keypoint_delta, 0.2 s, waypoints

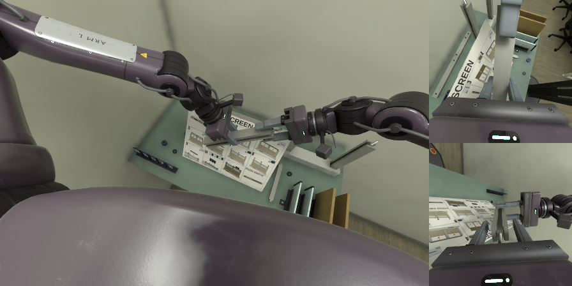R 145 415 260, -81 57 15, -56 -82 12, 55. L 67 471 276, 56 82 -11, -19 0 -98, 30. Base. Camera 771, 0 88 48, 100 0 0

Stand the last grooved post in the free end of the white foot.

R499502499477467506521532497 L500499500506501529495500470 B500500500
